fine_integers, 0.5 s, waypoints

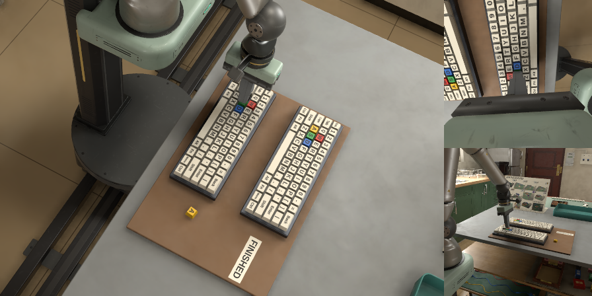R 364 -155 912, 0 -14 -99, -100 1 0, 0. Camera 594 -966 2166, -15 47 -87, 88 46 10
36408,-15450,91177,21388,-21538,1523,0

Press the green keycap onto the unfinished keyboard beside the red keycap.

36402,-15450,90076,22221,-22201,46,31
